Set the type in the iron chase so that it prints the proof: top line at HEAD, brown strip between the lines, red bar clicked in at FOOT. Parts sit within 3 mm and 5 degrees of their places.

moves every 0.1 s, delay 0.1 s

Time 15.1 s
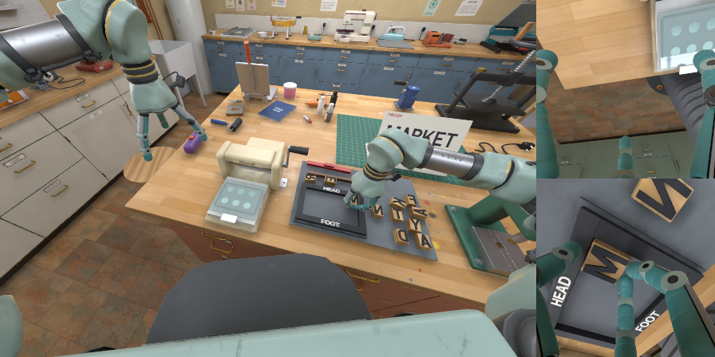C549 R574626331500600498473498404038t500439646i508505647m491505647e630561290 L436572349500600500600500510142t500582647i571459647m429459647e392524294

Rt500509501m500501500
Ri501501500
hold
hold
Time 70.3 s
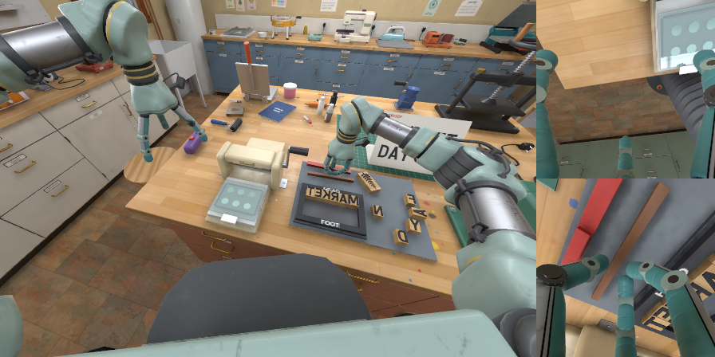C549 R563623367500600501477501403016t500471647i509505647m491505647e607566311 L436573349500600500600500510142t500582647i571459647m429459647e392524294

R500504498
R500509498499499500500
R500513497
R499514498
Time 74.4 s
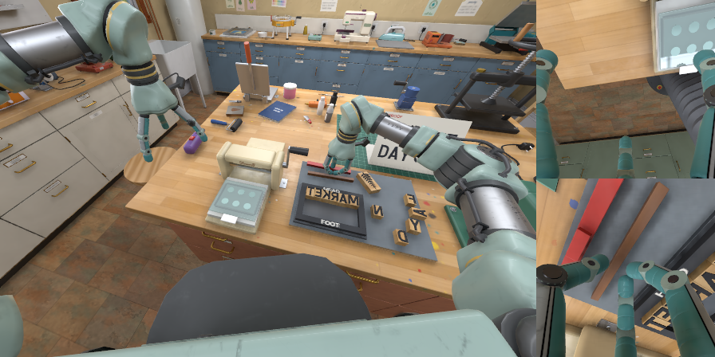C549 R563623368500600500477500403016t500471647i509505647m491505647e607566311 L436573349500600500600500510142t500582647i571459647m429459647e392524294

hold
R500503498500499501500
R499508496
R499513496
R499514497
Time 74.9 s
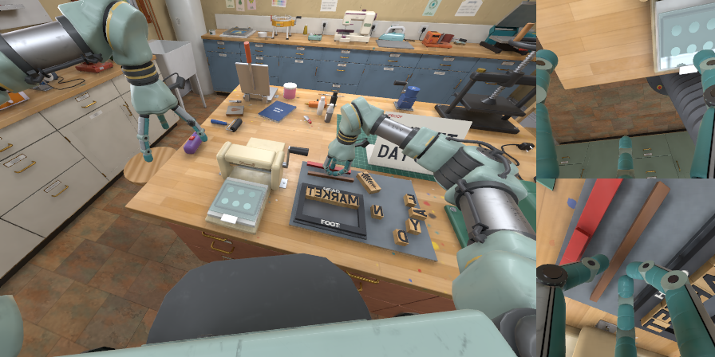C549 R563624367500600500478500403016t500471647i509505647m491505647e607567311 L436573349500600500600500510142t500582647i571459647m429459647e392524294

R500514499
R500512499
R500511500
R500508500
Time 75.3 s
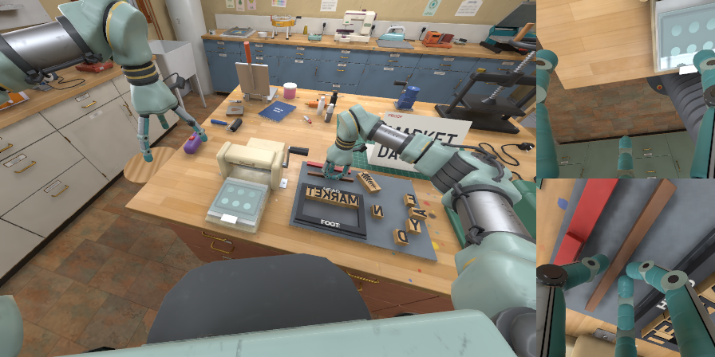C549 R563630367499600500478500402016t500471647i509505647m491505647e607569310 L436573349500600500600500510142t500582647i571459647m429459647e392524294

hold
hold
R500499499
hold
hold
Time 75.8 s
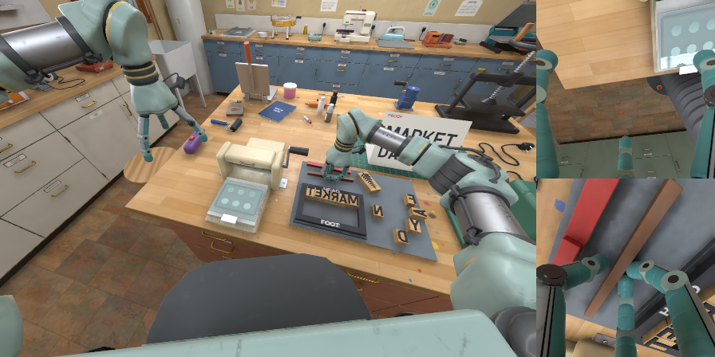C549 R563632367499600500478500403016t500471647i509505647m491505647e606571310 L436573349500600500600500510142t500582647i571459647m429459647e392524294

Rt500510500
hold
hold
Rt500505499
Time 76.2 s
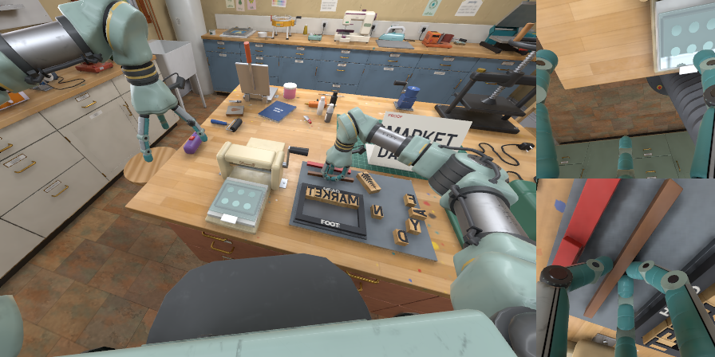C549 R563632367499600500478500402012t500478647i509505647m492505647e606571310 L436573349500600500600500510142t500582647i571459647m429459647e392524294

Rt500506498m500499500
Rt500508497m500498500
Rt500508496i500499499m500497499
Rt500508495i500497499m500496499
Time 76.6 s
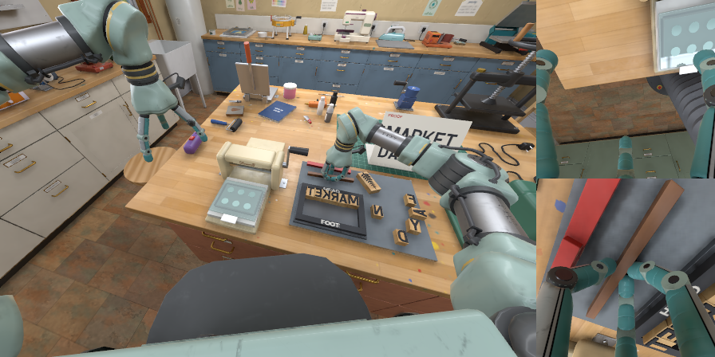C549 R563632367499600500478500402011t500480647i509506647m491506647e606571310 L436573349500600500600500510142t500582647i571459647m429459647e392524294

Rt500508495i499496498m500495498
hold
hold
hold
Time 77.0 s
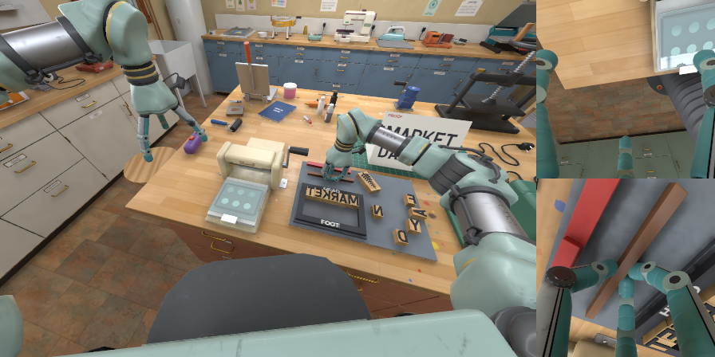C549 R563632367499600500478500402010t500482645i508507646m491506647e606571310 L436573349500600500600500510142t500582647i571459647m429459647e392524294

R500487499
R500477498500499500500
R499468497500494500500
R498468493500487500500
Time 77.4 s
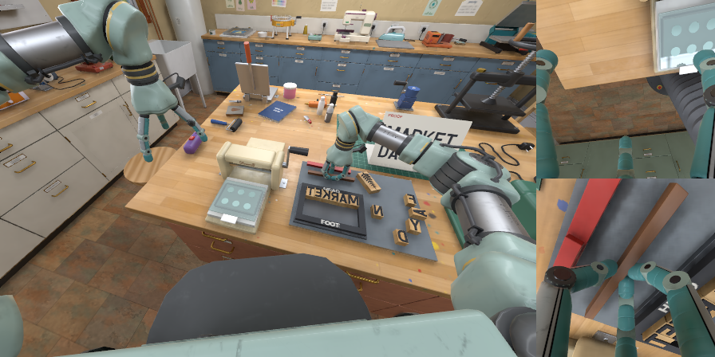C549 R563629367499600500478500402010t500482645i508507646m491506646e607569311 L436573349500600500600500510142t500582647i571459647m429459647e392524294

R497474487500472500500
R495481482500458500500e507487497
R495489477500446500500e508492495
R494494475500440500500e509492494
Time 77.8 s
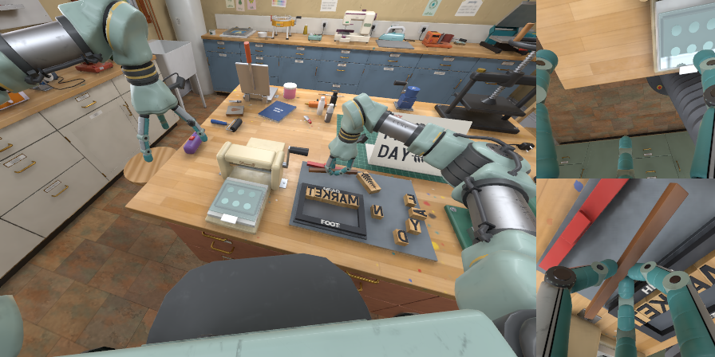C549 R563621365499600500497500400010t500482645i508507646m491506646e609563310 L436573349500600500600500510142t500582647i571459647m429459647e392524294

R494498473500438500500
R493499473500437500500
R493499473500436500500
R493498473500436500500
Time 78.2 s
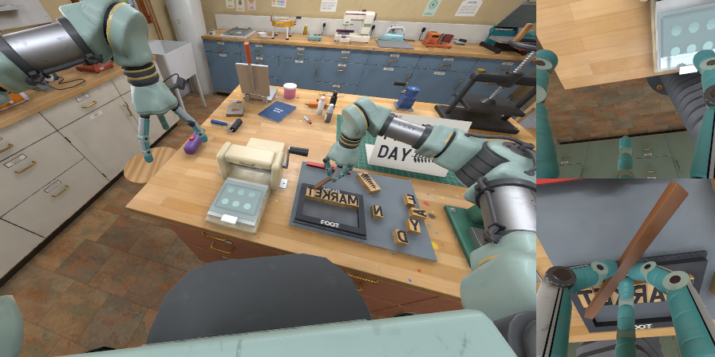C549 R561620356500600500567500426010t500482645i508507646m491506646e613560308 L436574349500600500600500510142t500582647i571459647m429459647e392524294

R493498473500436500500
R494498472500436500500
R498498471500436500500
R503499470500436500500
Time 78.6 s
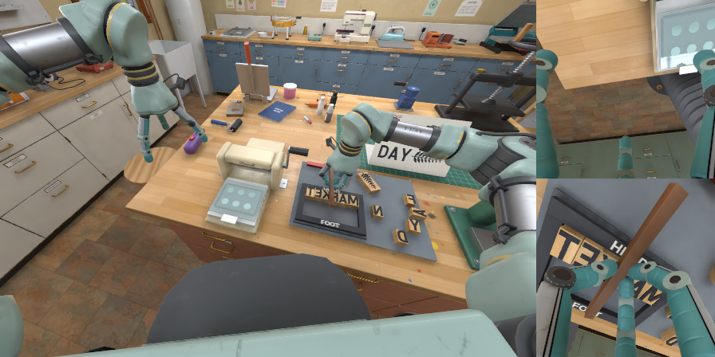C549 R558620347500600500600500491010t500482645i508507646m491506646e616556306 L436574349500600500600500510142t500582647i571459647m429459647e392524294

R497500472500436500500
R489502474500437500500
R485504476500438500500
R488506477500442500500
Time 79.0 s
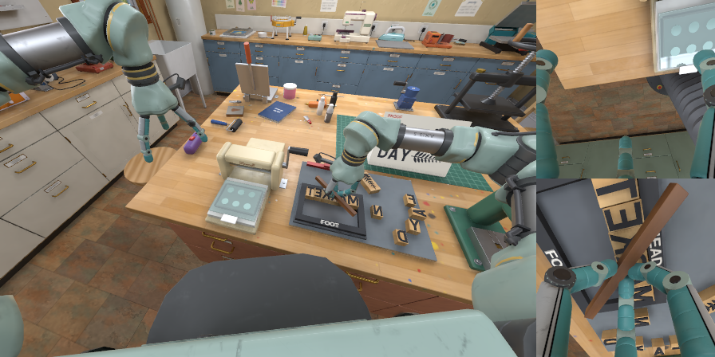C549 R558620338500600500579500561010t500482645i508507646m491506646e618553303 L436573349500600500600500510142t500582647i571459647m429459647e392524294

R493506481500453500500
R496504485499466500500
R498502491499481500500
hold
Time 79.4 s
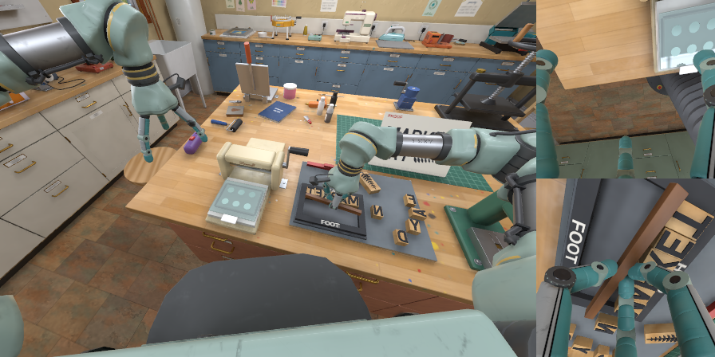C549 R555622332500600500533500595010t500482645i508507646m491506646e618551303 L436574349500600500600500510142t500582647i571459647m429459647e392524294

R500499498500498500500
R500499499
hold
hold
R500501498501499502500
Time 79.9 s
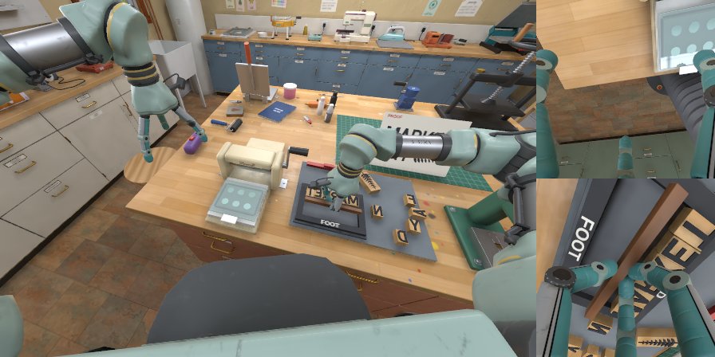C549 R554623331500600500525500597010t500482645i508507646m491506646e618551304 L436574349500600500600500510142t500582647i571459647m429459647e392524294

R500503498502498505500
R501507497502497506500
R501509498502498506500
R501510498501499505500
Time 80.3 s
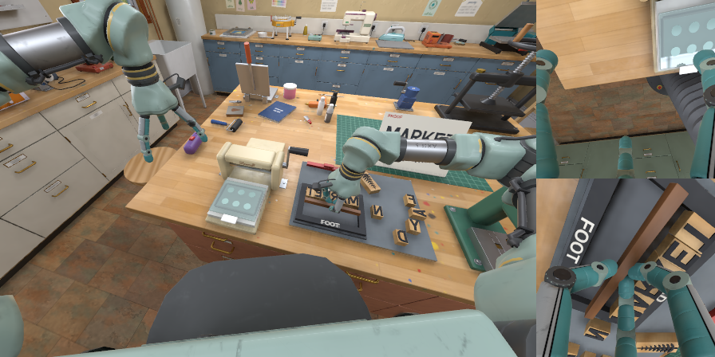C549 R554624331495600501523500597010t500482645i508507646m491506646e620553302 L436574349500600500600500510142t500582647i571459647m429459647e392524294

R501509499
R502507498
R503504498
R502503498500500498500
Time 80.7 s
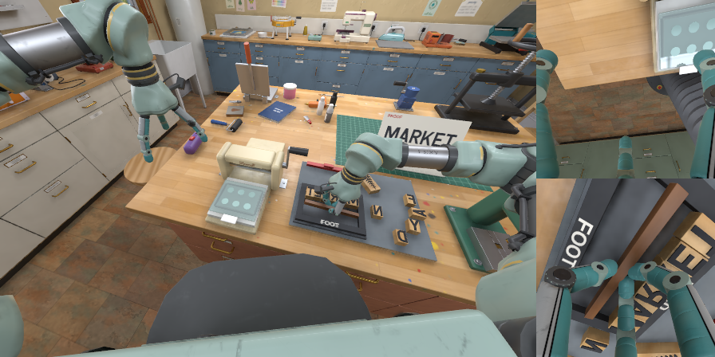C549 R555628331491600502523500597010t500482645i508507646m491506646e622555299 L436574349500600500600500510142t500582647i571459647m429459647e392524294

R500503499500500496500
R499505499499500493500
R498505500498500493500
hold
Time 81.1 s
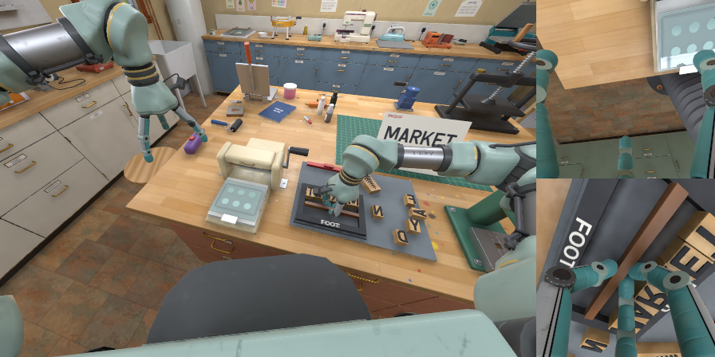C549 R555629331495600502523499597011t500482645i509507646m491506646e621556301 L436574349500600500600500510142t500582647i571459647m429459647e392524294

R499501499499500497500
hold
hold
hold
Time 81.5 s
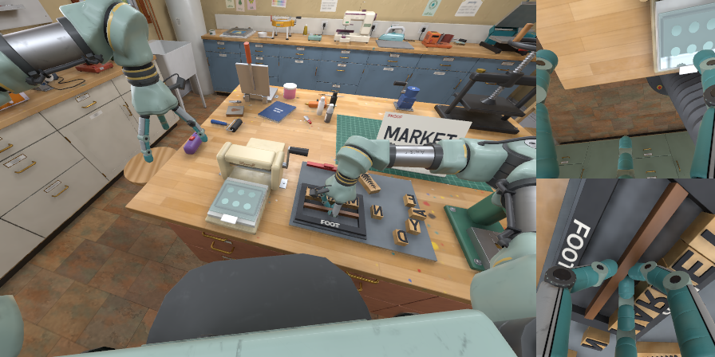C549 R555630330500600500523500597011t500482645i508507646m491506646e618555303 L436574349500600500600500510142t500582647i571459647m429459647e392524294

Rt500491500i500497500m500498500
Rt500485500i500496501m501497501
Rt500486499i500495501m501496501
Rt500491500i500498501m501499501
Rt500502501i500501500m500501500
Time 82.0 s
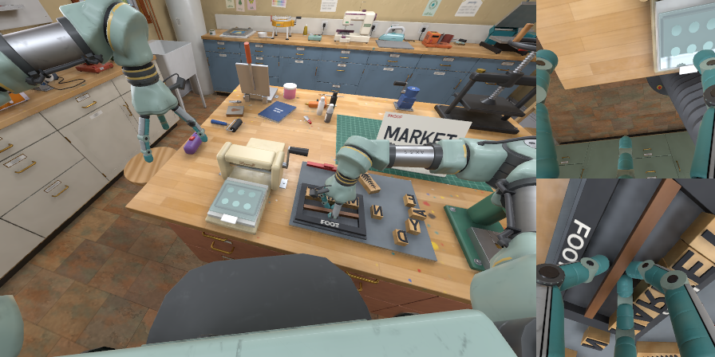C549 R555630330500600500523500597016t500471645i509504647m491504647e618555304 L436574349500600500600500510142t500582647i571459647m429459647e392524294

Rt500506501m500502499
Ri500502499
hold
Rt500500501
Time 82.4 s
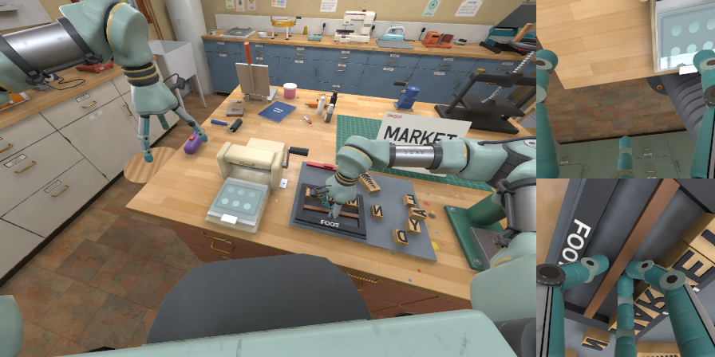C549 R555630330500600500523500597015t500472646i509504647m492504647e618555304 L436574349500600500600500510142t500582647i571459647m429459647e392524294

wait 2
R500492501496502501500
R500485502491503502500
R499484496486503504500
R496489487484502504500
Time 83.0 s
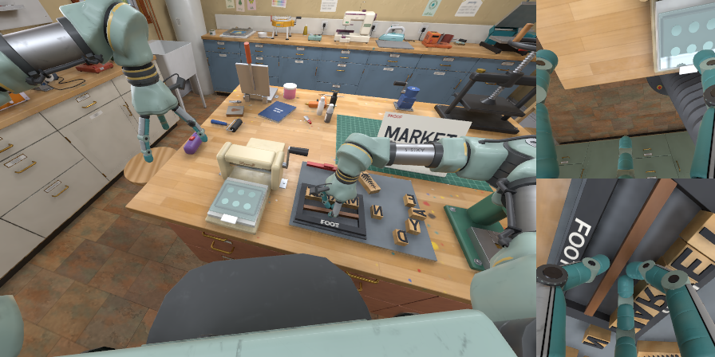C549 R555629331499600498523502597016t500472647i509504646m492505646e618554304 L436574349500600500600500510142t500582647i571459647m429459647e392524294

R495496479487501503500
R494500478492500502500
R496505483
R498509491
